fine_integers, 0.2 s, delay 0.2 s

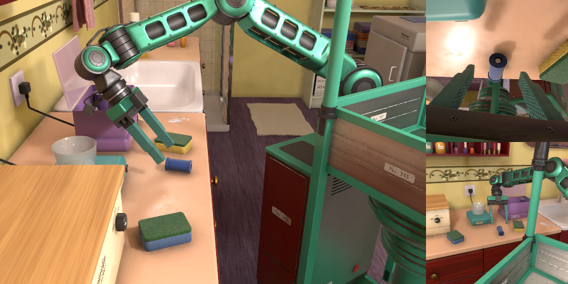R 348 547 58, -42 -46 -78, 73 -68 0, 80. Camera -490 962 530, 75 -50 -43, -55 -83 2
34801,54703,5775,25116,10971,-8702,8043

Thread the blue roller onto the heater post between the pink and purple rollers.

33768,53601,2227,25077,11030,-8705,5942
